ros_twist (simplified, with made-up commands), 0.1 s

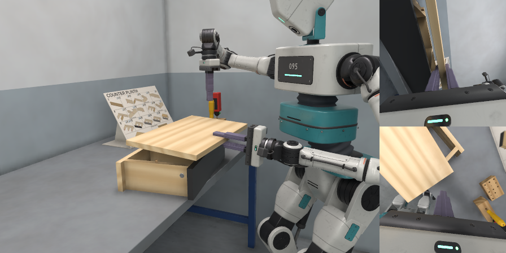R 360 -291 248, 0 0 -100, 0 -100 0, 0. L 444 -7 145, 64 -76 7, -4 6 100, 18. Base. Camera 846 972 420, -29 -93 -21, -95 30 -3

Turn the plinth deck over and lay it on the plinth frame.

right_twist: {linear: {x: 0.000, y: 0.000, z: 0.000}, angular: {x: 0.00, y: 0.00, z: 0.00}}
right_gripper: {position: 0.000}
left_twist: {linear: {x: -0.007, y: -0.006, z: 0.001}, angular: {x: -0.01, y: -0.02, z: 0.36}}
left_gripper: {position: 0.000}
cmd_vel: {linear: {x: 0.000, y: 0.000}, angular: {z: 0.00}}
